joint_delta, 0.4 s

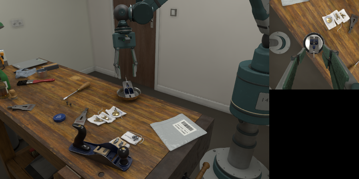R joints 79 34 127 13 92 81, 256 -830 126, 22 7 -97, 33 -94 1, 72. Torso joints 191. Camera 1248 -684 526, -89 -9 -45, -9 100 -2

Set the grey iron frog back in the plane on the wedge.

R496505504494502503500
